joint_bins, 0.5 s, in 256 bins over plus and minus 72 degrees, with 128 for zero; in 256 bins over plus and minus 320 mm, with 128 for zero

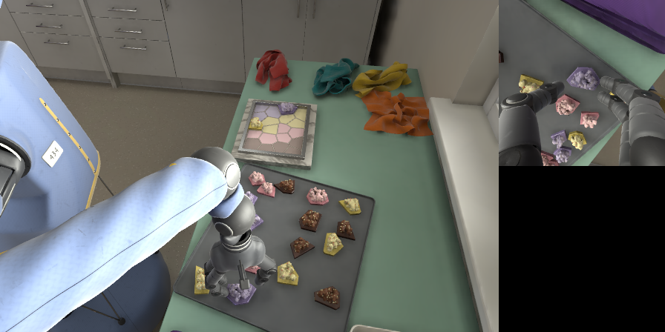R joints 141 55 -138 122 -73 20 -35, 621 -395 60, 0 0 -100, -100 -6 0, 62, tips 0 -43 177, 15 41 178, -15 41 178. Torso joints 465. Base. Camera 634 -766 835, 3 69 -73, 100 -8 -3

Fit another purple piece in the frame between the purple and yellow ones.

127 128 128 128 128 127 128 104 128 128 128 128 128 128 128 128 128 128 128 128 128
